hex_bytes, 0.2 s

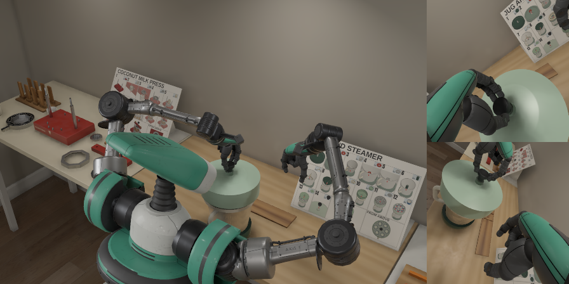R 241 922 1246, 0 100 -1, -61 1 80, 35, tips 15 12 125, 15 81 126, 6 44 74, -10 40 66, -21 39 60. L 40 934 1328, -1 100 0, -56 0 -83, 27, tips 16 -24 124, 24 -66 125, 6 -67 125, -10 -41 58, -21 -40 52. Base. Camera 1234, -1 54 84, 100 2 0

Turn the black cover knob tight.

800800800800800800A338008008008008008008008008008008008008008008008008008007FC7FCD18DF37F08037FD8077F980D800800800800800800800800800800800800
